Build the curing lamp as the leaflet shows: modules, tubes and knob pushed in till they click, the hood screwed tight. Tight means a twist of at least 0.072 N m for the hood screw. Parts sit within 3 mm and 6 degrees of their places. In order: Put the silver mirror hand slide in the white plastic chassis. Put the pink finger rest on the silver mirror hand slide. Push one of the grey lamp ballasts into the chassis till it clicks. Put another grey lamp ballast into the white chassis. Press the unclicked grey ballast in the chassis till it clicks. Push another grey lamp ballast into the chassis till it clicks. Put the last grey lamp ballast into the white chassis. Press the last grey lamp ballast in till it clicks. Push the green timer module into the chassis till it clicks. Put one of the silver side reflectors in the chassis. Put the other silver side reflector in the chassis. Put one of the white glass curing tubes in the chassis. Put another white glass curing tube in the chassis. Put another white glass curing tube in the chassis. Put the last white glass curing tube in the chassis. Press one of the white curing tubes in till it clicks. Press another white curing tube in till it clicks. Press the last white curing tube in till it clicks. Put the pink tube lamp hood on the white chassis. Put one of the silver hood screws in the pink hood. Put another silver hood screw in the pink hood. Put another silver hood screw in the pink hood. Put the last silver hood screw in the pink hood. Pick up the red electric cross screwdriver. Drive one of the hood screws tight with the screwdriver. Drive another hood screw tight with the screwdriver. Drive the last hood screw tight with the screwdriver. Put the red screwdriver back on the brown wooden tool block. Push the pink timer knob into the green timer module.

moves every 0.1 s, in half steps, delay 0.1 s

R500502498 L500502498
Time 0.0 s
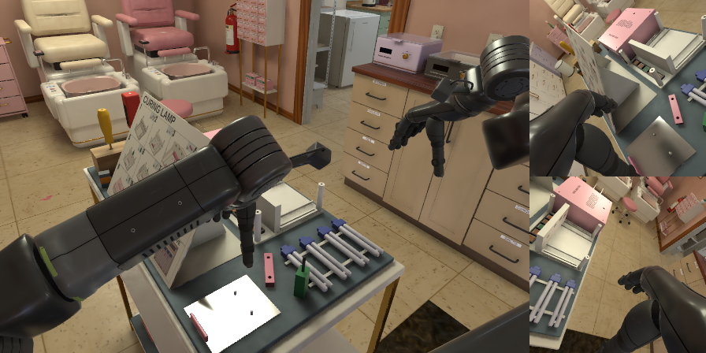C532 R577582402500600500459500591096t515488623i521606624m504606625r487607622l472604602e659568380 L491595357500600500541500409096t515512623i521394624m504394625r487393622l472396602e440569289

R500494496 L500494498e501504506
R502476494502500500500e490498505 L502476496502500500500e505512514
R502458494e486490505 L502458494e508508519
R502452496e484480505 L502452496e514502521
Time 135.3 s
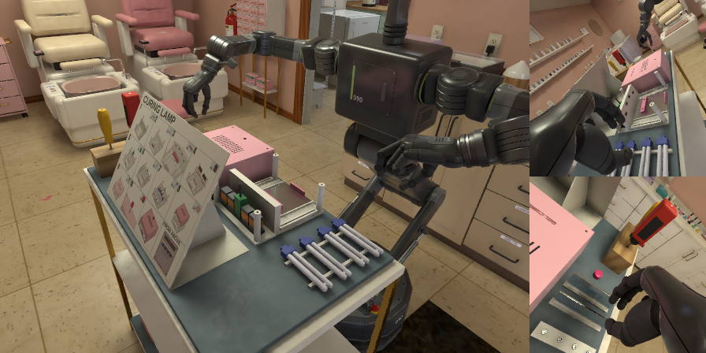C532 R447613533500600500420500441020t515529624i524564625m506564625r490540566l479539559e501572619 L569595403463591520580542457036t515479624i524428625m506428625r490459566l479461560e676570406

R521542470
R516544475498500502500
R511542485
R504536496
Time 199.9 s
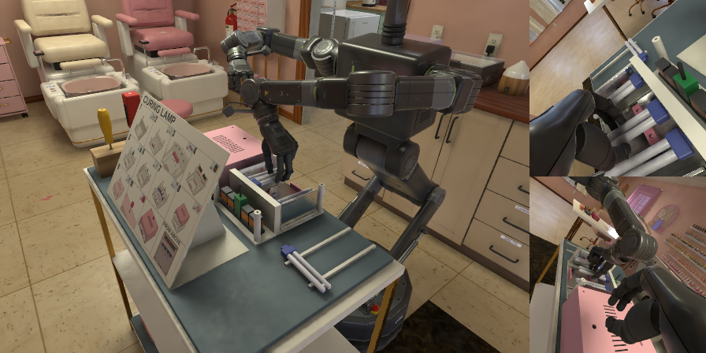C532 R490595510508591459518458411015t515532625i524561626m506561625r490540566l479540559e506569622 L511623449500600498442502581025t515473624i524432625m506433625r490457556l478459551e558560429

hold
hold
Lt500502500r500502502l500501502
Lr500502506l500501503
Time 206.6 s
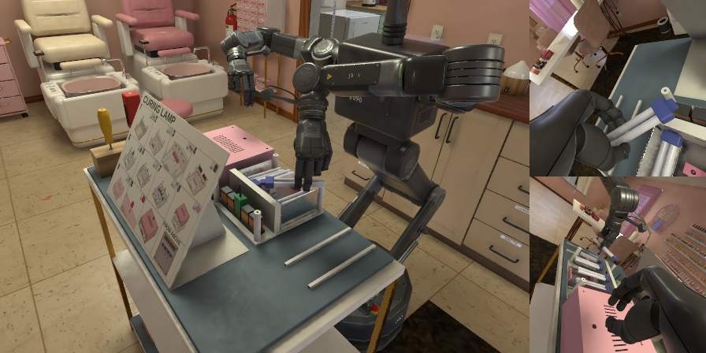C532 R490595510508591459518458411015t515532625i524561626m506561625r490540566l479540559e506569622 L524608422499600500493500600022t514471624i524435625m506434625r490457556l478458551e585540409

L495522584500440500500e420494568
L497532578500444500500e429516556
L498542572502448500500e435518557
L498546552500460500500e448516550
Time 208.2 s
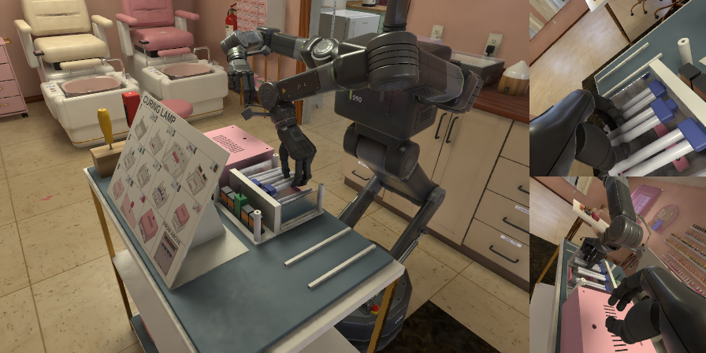C532 R490595510508591459518458411015t515532625i524561626m506561625r490540566l479540559e506569622 L521623443498600497441501580022t514471624i524435625m506434625r490457556l478458551e565543426

L496498496
L497498494
L495498494
L495498494
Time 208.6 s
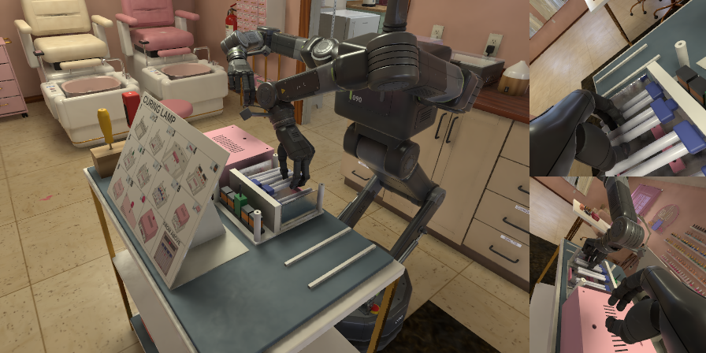C532 R490595510508591459518458411015t515532625i524561626m506561625r490540566l479540559e506569622 L520623443497600497441501580022t514471624i524435625m506434625r490457556l478458551e565544426

L495498494
L495498494
hold
hold
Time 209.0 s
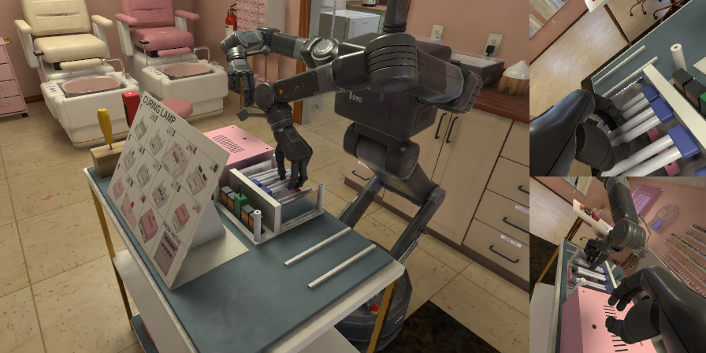C532 R490595510508591459518458411015t515532625i524561626m506561625r490540566l479540559e506569622 L518623441497600497441501580022t514471624i524435625m506435625r490457556l478458551e565544426

hold
Rt504502500i500505501m500501500
Rt528514496i502526501m500512504r500499505l500500501
Rt546531484i503554492m500544504r498509535l499500517
Rt543546468i502565478m499571490r493552553l492521540
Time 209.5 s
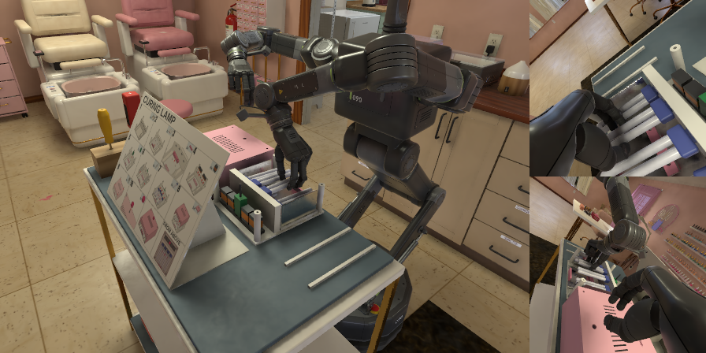C532 R490595510508591459518458411017t524536625i525571627m506565627r490540567l479540559e506569622 L518623441497600497441501580022t514471624i524435625m506435625r490457556l478458551e565544426

Rt518552458i500550474m498569477r492596529l483565536
Rt495542465i500527480r495586498l481579507
Rt491523480m499515489r500546482l487554488
Rt495508493i499500501m499502498
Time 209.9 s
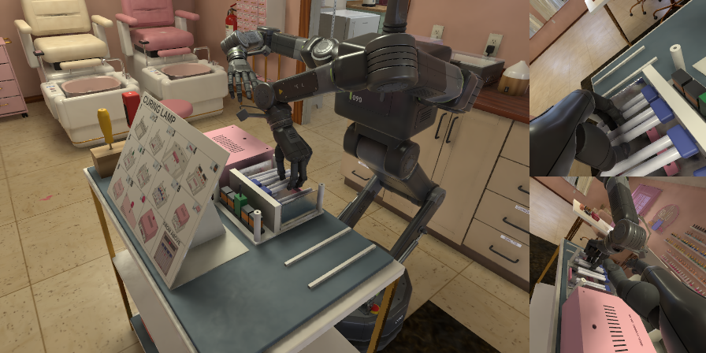C532 R490595510508591459518458411034t565594582i527639602m505645611r482626613l462599602e506569622 L518623441497600497441501580022t514471624i524435625m506435625r490457556l478458551e565544426

Rt499493506i493477518m499479513r501494504l499501499 Lt503483495m500507498
Rt493478513i490445529m499432515r502455516l503479511
Rt482464512i493422521m501405482r505414496l512439508
Rt470457500i498432506m502427454r506418458l518426477
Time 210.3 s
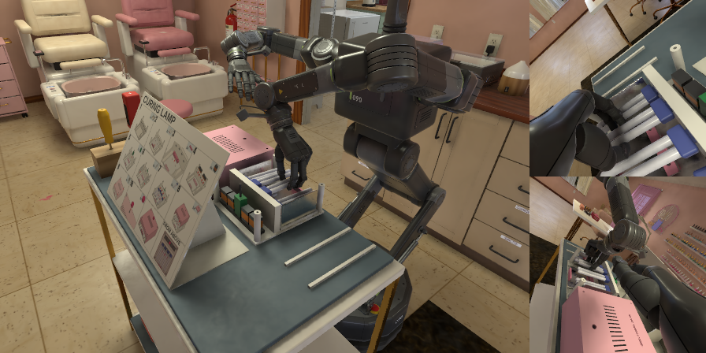C532 R490595510508591459518458411009t557593584i520616619m504617624r484621614l459612595e506569622 L518623441497600497441501580022t515471624i524435625m507434625r490457556l478458551e565544426

Rt473466494i501462497m502468458r504454452l514449459
Rt482480493i500491498r502489471l509484465
Rt492491497i500498499m501498493
Rt494497496m500500495r500500494l500501495
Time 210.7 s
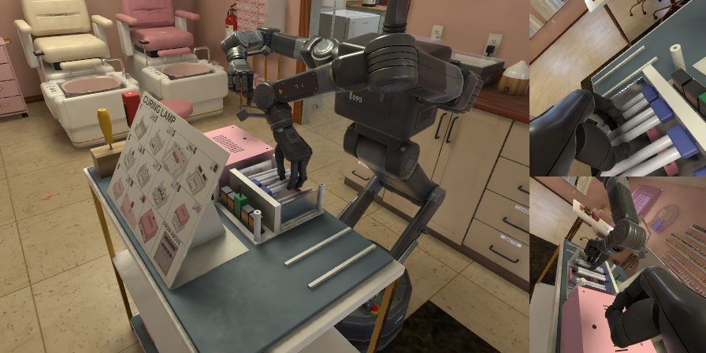C532 R490595510508591459518458411000t526546584i517551626m506543579r490540571l478538563e506569622 L518623441497600497441501580022t515471624i524435625m507434625r490457556l478458551e565544426

Rt497499498i500498499r500501495 Lt501491498i499505499m499504499
Rt499500498 Lt501500500i500501500m500501500
Rt499500498 Lt500501500i500499500m500499500
Lt500501500i500498500m500498500
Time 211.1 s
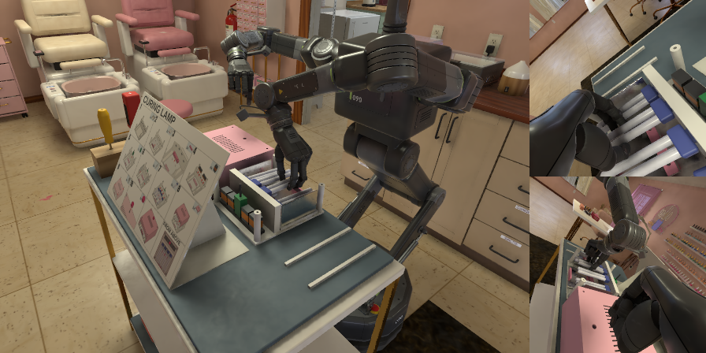C532 R490595510508591459518458411000t522544582i518546624m506544574r490540566l477539560e506569622 L518623441497600497441501580023t515472624i524434626m506434625r490457556l478458551e565544426

Rt499501499i500502501 Lt500501500i500498500m500498500
Ri500502501 Lt500501500m500498500
hold
Ri499501500 Lt500501500i500499500r500501502l500500502
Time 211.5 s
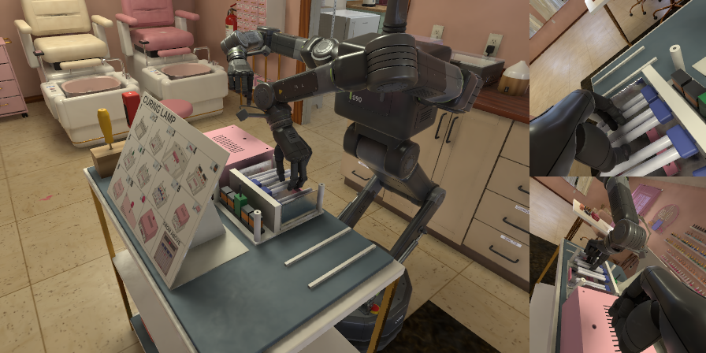C532 R490595510508591459518458411000t521544581i518548624m506544574r490540566l477539560e506569622 L518623441497600497441501580028t514474624i524432626m507431625r490457556l478458551e565544426

Lt500502500r500502506l501502505
Lr500501504l501503506
R504500482500498500500 Lt501501500r500503504l500501503
R506506454500496500500 Lr500502503l500500502
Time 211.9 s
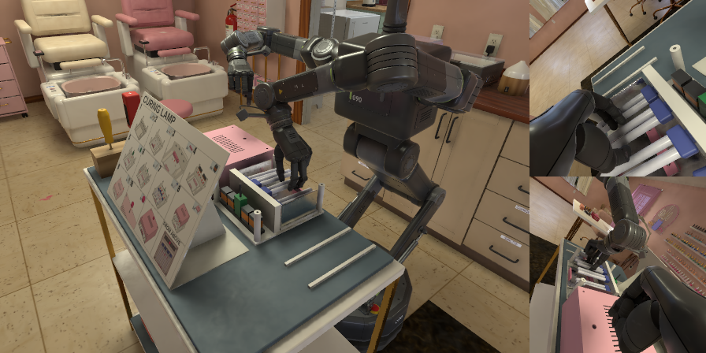C532 R490595509508591459518458411000t521544580i518546624m506544574r490540566l477539560e505570621 L518623441497600497441501580030t515475624i524431626m507431625r490459561l478460556e565544426

R506512426500492500500i500502501 L502490498r500501503l500500502
R508516406500492500500 L502474498
R509518396500492500500 L504452500500506500500r500500502
R511520395500490502500e443554395 L508428501496516498500r500500502l500501501
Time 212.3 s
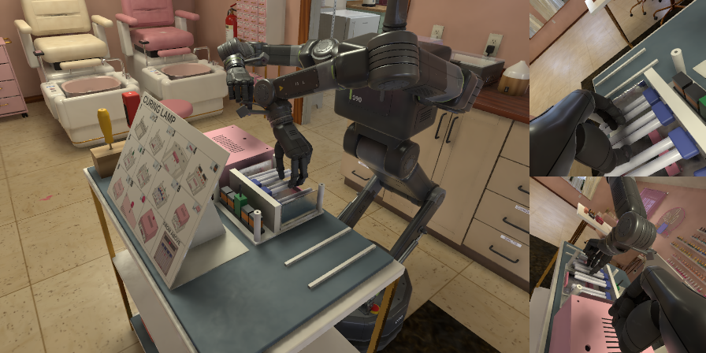C532 R491598494511591459523458412000t521544580i518547624m506544574r490540566l477539560e494581610 L518620441497600497441500581030t515475624i524431626m507431625r490460564l478460558e565543426

R511520395500490502500e451542391 L512416503492530495500
R511518397498490502500e461534392 L516418505491546493500r500499501l501500501
R509520394498490500500 L520430506489556491500
R509518394500492500500 L522444506487560491500
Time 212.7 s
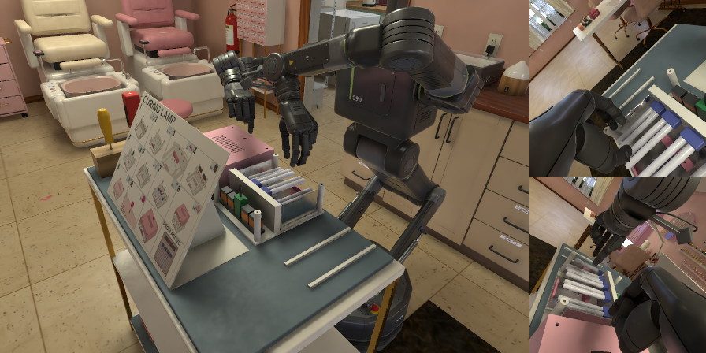C532 R493603472514591460529458414000t521544580i518548625m506544574r490540566l477539560e484591587 L520604442499600492463507593030t515475624i524431626m507431625r490460566l479461559e570533427

R509518394500492502500 L522462506487560493500e534460497
R509518394498490502500 L522474506489560493500e535466495
R508520400498490502500 L522484506489558491500
R508520404500492502500 L522494506487558491500
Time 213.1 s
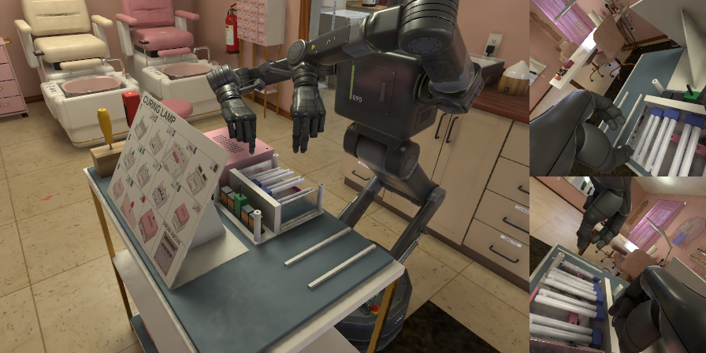C532 R494607450517591461536458417000t521544580i518548625m506544574r490540566l477539560e480596564 L524597443500599483506517598030t515475624i524431626m507431625r490460566l479460559e578524426

R507516416500494502500 L522498506487558493500
R506512432498494500500 L522498504489560493500
R506506456 L522498504489560493500e544490474
L520498504489560491500e548490474
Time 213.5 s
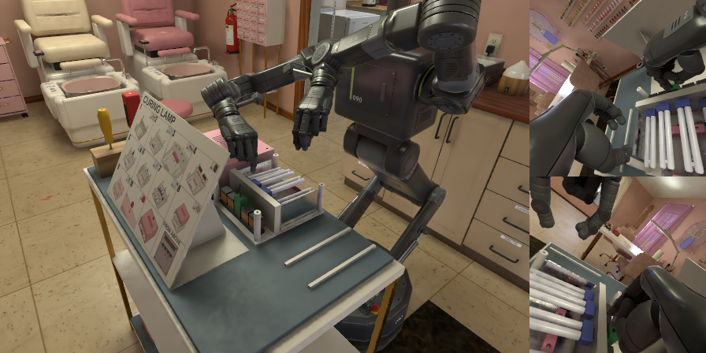C532 R495611433519591462540458419000t521544580i518548625m506544574r490540566l477539560e482598544 L529596443496596474552524582030t515475624i524431626m507431625r490460566l479460559e587521420

R502498498 L518498506487558491500
R500498502500500502500 L518498506489560493500
L516498501489560493500
L516500499489560493500e566512459
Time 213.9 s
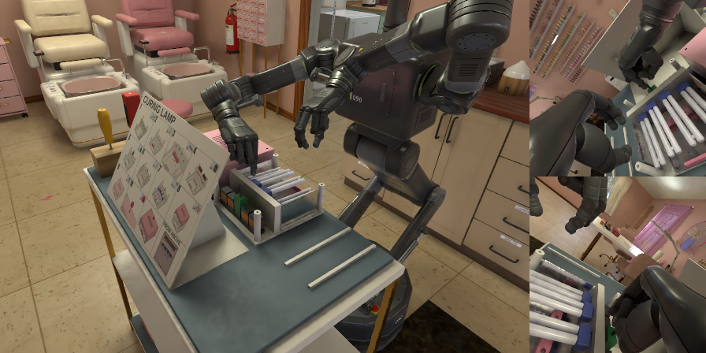C532 R495611433518591462540458419000t521544580i518548625m506544574r490540566l477539560e483598543 L531596444489594468582526550030t515475624i524431626m507431625r490460566l479460559e598521413

L514500499489558493500e569514462
L512498499489558491500e574520460
L512498499487560491500e578526460
L510500499487560493500e577524464
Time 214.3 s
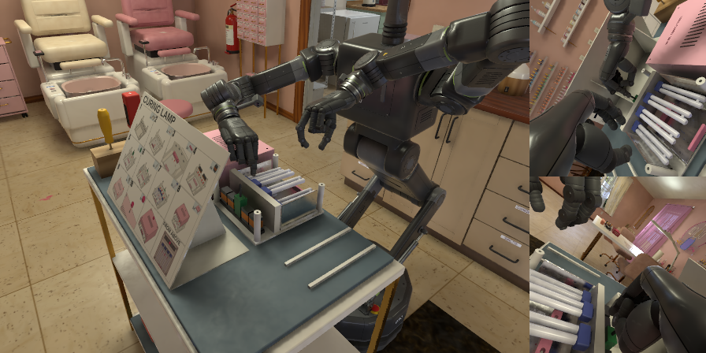C532 R495611433518591462540458419000t521544580i518548625m506544574r490540566l477539560e482598543 L533596443482593466596524515030t515475624i524431626m507431625r490460566l479460559e609524407

L512504499489560493500
L516506499489560493500
L520510502489560491500
L524516506489560491500e556534481
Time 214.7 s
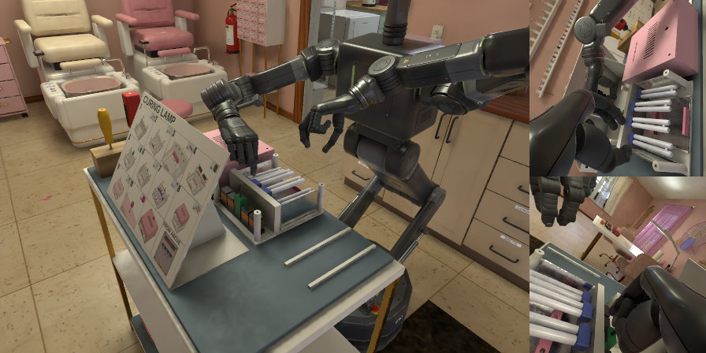C532 R495611433518591462540458419000t521544580i518548625m506544574r490540566l477539560e483598543 L536598443473591468594518471030t515475624i524431626m507431625r490460566l479460559e624529401

L527522508489560493500e548552476
L533530511487560493500e542562473
L537534513487556493500e536558477
L537534515489550493500e527544484
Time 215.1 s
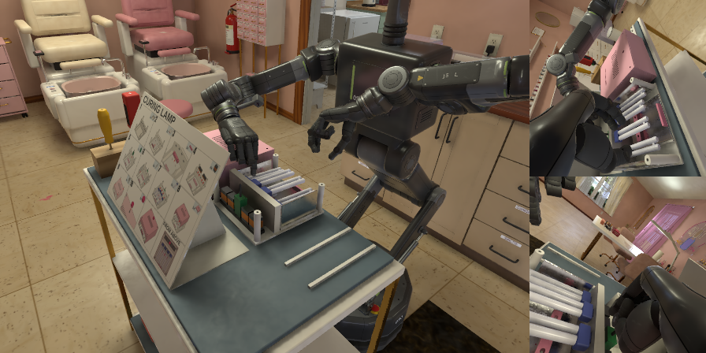C532 R496611433518591462540458419000t521544580i518548625m506544574r490540566l477539560e483598543 L542604445465590474571508430030t515475624i524431626m507431625r490460566l479460559e636542396

L529524512492536495500e519522494
L513512507496520498500
hold
L500500502
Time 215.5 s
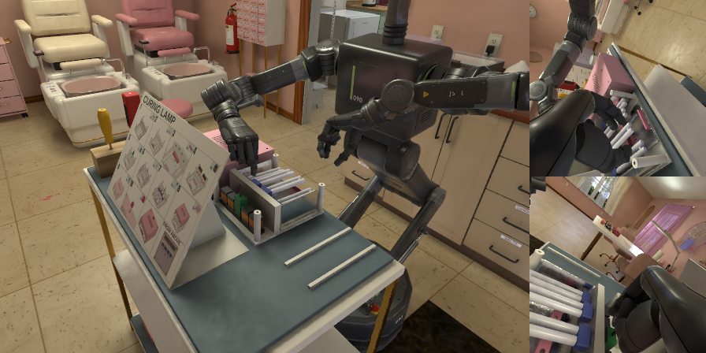C532 R496611433518591462540458419000t521544580i518548625m506544574r490540566l477539560e482598543 L546607446462590477559504419030t515475624i524431626m507431625r490460566l479460559e639544395

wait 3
R500498504 L502498504
hold
hold
R500498502
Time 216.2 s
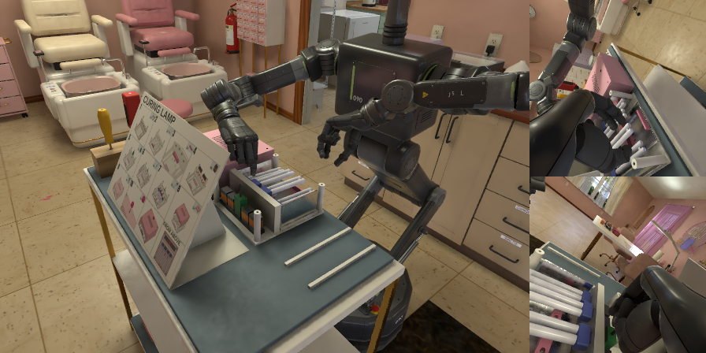C532 R495611433518591462540458419000t521544580i518548625m506544574r490540566l477539560e482598543 L546607447462590477559504419030t515475624i524431626m507431625r490460566l479460559e639544395

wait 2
Li500499500
Lt515495500i500490501m500495501r500500501
Lt540475492i502465497m500474504r499500517l500501506
Lt549456477i503440482m499443496r496473548l496494528
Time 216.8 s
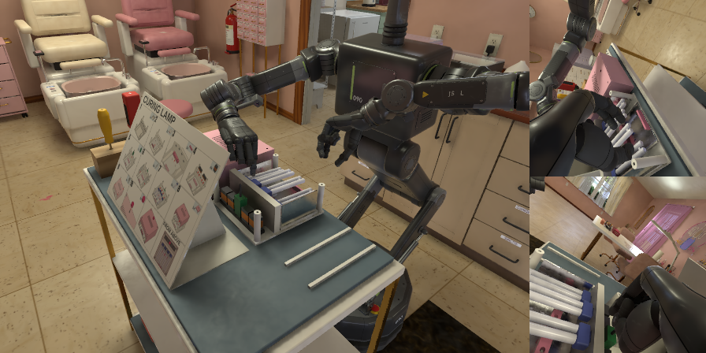C532 R495611433518591462540458419000t521544580i518548625m506544574r490540566l477539560e482598543 L546607447462590477559504419033t525473624i524424626m507427626r490460567l479461560e639544395

Lt533443462i502444474m498431480r493421545l487461543
Lt500442456i500465477m498453479r494403513l478425522
Lt489463471i500486487r496428482l486427495
Lt491487490i500496496m499491491r500479489l495467489
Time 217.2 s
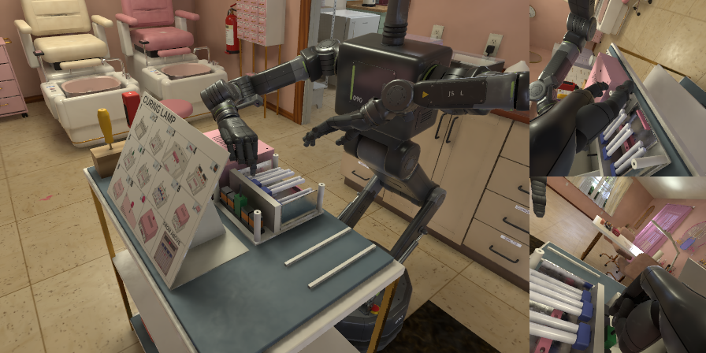C532 R495611433518591462540458419000t521544580i518548625m506544574r490540566l477539560e482598543 L546607447462590477559504419032t567404578i527360601m505355610r483373613l460403603e639544395

Lt499502503i497509509m499502502r500497498l500492494
Lt497515511i491539526m499538518r501525514l501506505
Lt488528513i491570527m500587506r504568510l507537512
Lt476539507i495576514m502592468r506590475l515570492
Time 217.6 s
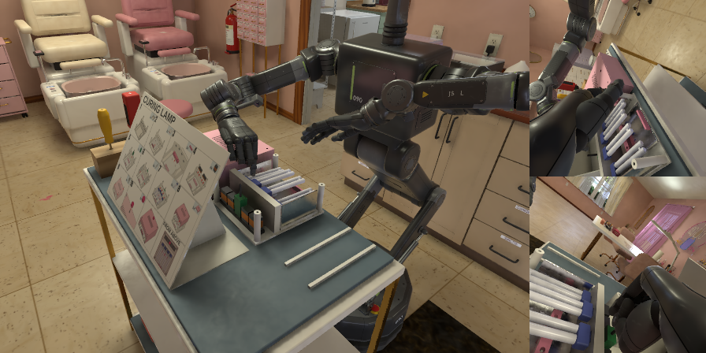C532 R495611433518591462540458419000t521544580i518548625m506544574r490540566l477539560e482598543 L546607447462590477559504419000t555412586i518398625m504399625r485395620l462398600e639544395

Lt468543497i499554500m503557450r505565449l515565465
Li501528495r503525457l504535461
Lt485517496i501509498l505507477
Lt495503496m500501496r500500494l504500493
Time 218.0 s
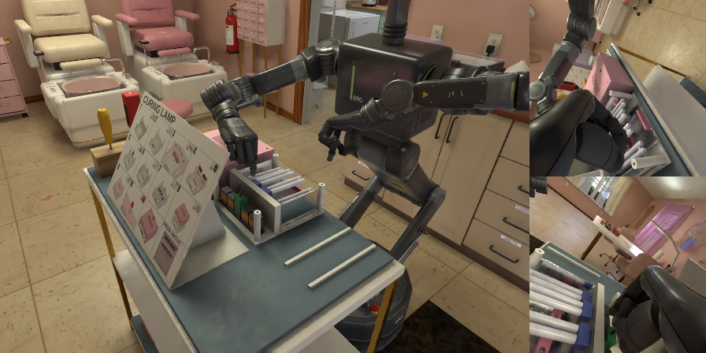C532 R495611433518591462540458419000t521544580i518548625m506544574r490540566l477539560e482598543 L546607447462590477559504419000t526454585i517451625m506456577r490460571l476462566e639544395

R500500502 L500504502t499500498r500500496l502499496
R500514502 L490526495t498500497l501499497
R500532500 L479550486t498501498e473536486
R500540500 L472566480e463546485
